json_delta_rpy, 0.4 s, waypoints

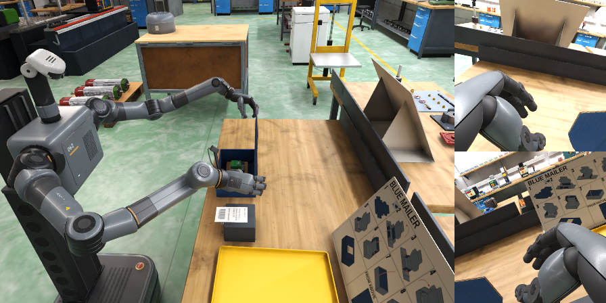R 759 -59 192, 41 74 -54, 88 -48 0, 34, tips 17 22 123, 26 72 125, 6 72 125, -15 72 121. L 742 456 198, 30 -67 -68, -93 -38 -4, 34, tips 17 -22 124, 26 -72 125, 6 -72 125, -15 -73 121. Base. Camera 740 -913 843, -7 84 -53, 100 6 -4

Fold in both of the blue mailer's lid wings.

{"right": {"position": {"x": -0.3, "y": 0.0, "z": 0.2}, "rotation": {"roll": -0.1, "pitch": -0.1, "yaw": 0.1}, "thumb": {"thumb_x": 0.1, "thumb_y": -0.3, "thumb_z": 0.0}, "index": {"index_x": 0.3, "index_y": 0.3, "index_z": -0.2}, "middle": {"middle_x": 0.0, "middle_y": -0.3, "middle_z": 0.3}, "ring": {"ring_x": -0.3, "ring_y": -0.1, "ring_z": 0.0}}, "left": {"position": {"x": 14.1, "y": -9.2, "z": -0.9}, "rotation": {"roll": -3.4, "pitch": 0.5, "yaw": 5.8}, "thumb": {"thumb_x": 0.1, "thumb_y": 0.2, "thumb_z": 0.0}, "index": {"index_x": 0.1, "index_y": -0.3, "index_z": 0.1}, "middle": {"middle_x": 0.0, "middle_y": -0.1, "middle_z": 0.1}, "ring": {"ring_x": -0.3, "ring_y": 0.1, "ring_z": 0.0}}, "base": {"forward": 0.3, "left": 0.0, "turn_left": 0.0}}
